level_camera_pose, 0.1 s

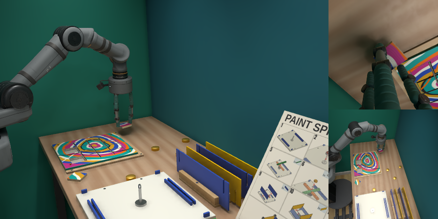R -208 463 1496, -5 100 8, 62 9 -78, 57. Base. Camera 522, -1 27 96, 100 5 0
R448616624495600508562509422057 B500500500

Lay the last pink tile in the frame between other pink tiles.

R440613615497600508532509406054
